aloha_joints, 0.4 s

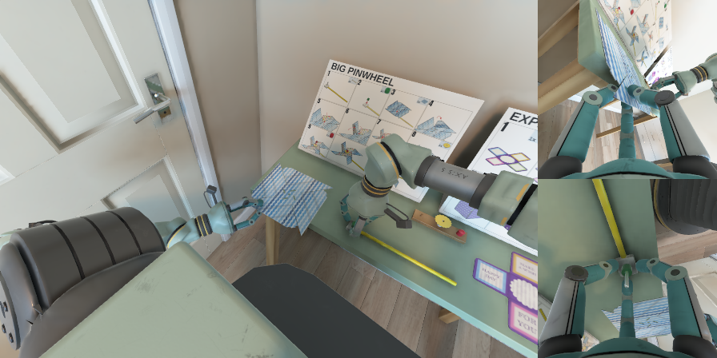R joints 86 -3 -104 76 -117 89 95, 484 91 28, 0 1 -100, -74 67 1, 30, tips 0 -23 146, 19 12 146, -20 11 147. L joints -32 53 -12 103 -140 -37 17, 379 340 -2, 90 -43 0, 0 0 100, 0, tips 0 9 146, 6 -4 146, -6 -4 146. Torso joints 347. Base. Camera 84 53 580, 51 43 -75, 64 -77 0
[-0.551, 0.917, -0.208, 1.801, -2.438, -0.641, 0.302, 0.00, 0.000, 0.009, 0.146, 0.006, -0.004, 0.146, -0.006, -0.004, 0.146, 1.493, -0.045, -1.817, 1.326, -2.045, 1.560, 1.661, 0.21, 0.000, -0.023, 0.146, 0.019, 0.012, 0.146, -0.020, 0.011, 0.147, 0.347, 0.000, 0.000, 0.000]

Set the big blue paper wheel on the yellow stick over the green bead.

[-0.603, 0.942, -0.144, 1.881, -2.411, -0.586, 0.267, 0.01, 0.000, -0.004, 0.140, -0.009, 0.005, 0.136, 0.009, 0.005, 0.135, 1.567, -0.034, -1.788, 1.364, -2.008, 1.612, 1.652, 0.21, 0.000, -0.023, 0.147, 0.020, 0.012, 0.146, -0.020, 0.011, 0.147, 0.347, 0.000, 0.000, 0.000]
